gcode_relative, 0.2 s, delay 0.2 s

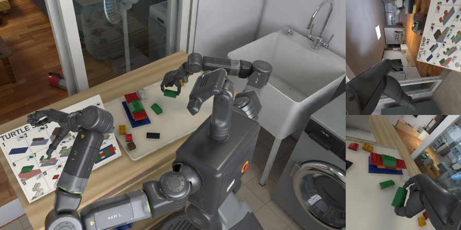R 447 -329 109, 0 -1 -100, 93 36 0, 39, tips 15 10 124, 15 83 126, 6 45 63, -10 41 57, -22 41 52. L 424 370 413, 37 69 -62, -92 36 -15, 96, tips 15 12 123, 21 -106 124, 4 -106 125, -13 -107 122, -28 -104 102. Base. Camera -268 670 1201, 40 -57 -72, -80 -60 4

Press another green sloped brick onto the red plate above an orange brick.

T1 G91 G1 X14.4 Y50.6 Z2.2 A0.0 B0.1 C11.0 S23.4
T2 G91 G1 X0.6 Y0.4 Z-0.3
